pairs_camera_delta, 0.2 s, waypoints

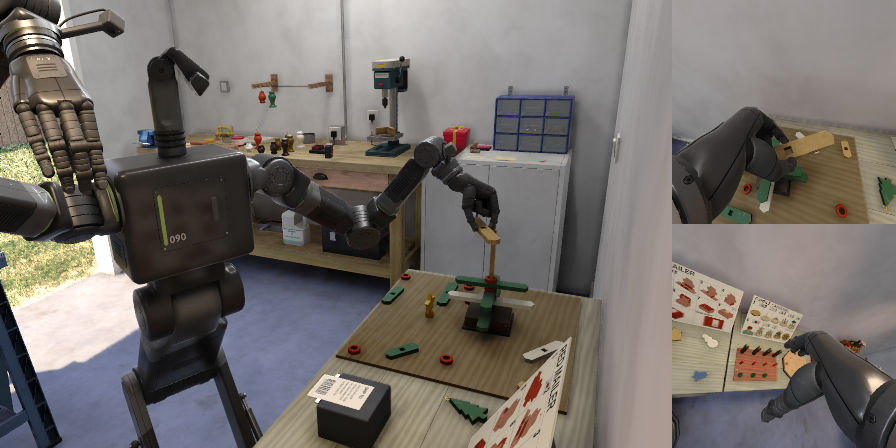R -304 -63 630, 4 94 33, 60 25 -76, 96, tips 15 -12 123, 21 106 124, 4 106 125, -13 107 122, -28 104 102. L 355 3 1261, 7 98 -17, -100 6 -6, 13, tips 15 -26 124, 15 -63 125, 7 -45 62, -11 -42 56, -22 -42 51. Base. Camera 739, -4 -94 -33

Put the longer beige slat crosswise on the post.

L: position x=+19 y=-25 z=+21 rotation rx=+0.3 ry=+9.2 rz=+3.2 grip=-13 thumb thumb_x=+2 thumb_y=-18 thumb_z=-5 index index_x=+2 index_y=+17 index_z=-6 middle middle_x=+0 middle_y=+0 middle_z=+1 ring ring_x=+0 ring_y=+0 ring_z=+0 little little_x=+0 little_y=+0 little_z=+0
